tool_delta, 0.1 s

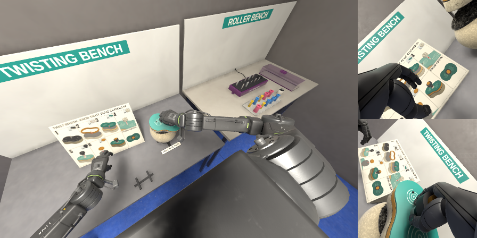R -64 503 365, -21 92 33, -84 -34 42, 21, tips 13 30 102, 18 64 105, 3 63 104, -11 68 102, -23 70 92. L -344 598 203, -17 90 40, 16 43 -89, 41, tips 12 -12 104, 20 -66 106, 5 -67 105, -8 -34 55, -18 -33 50. Base. Head -31 52. Camera 790, 0 79 61, 100 0 0

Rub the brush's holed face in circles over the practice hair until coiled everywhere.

R500500501500500500485t501528487i500495500m501491498r500495500 L500500500500500500501i500500500m499500500r500500500l500500499 E500500
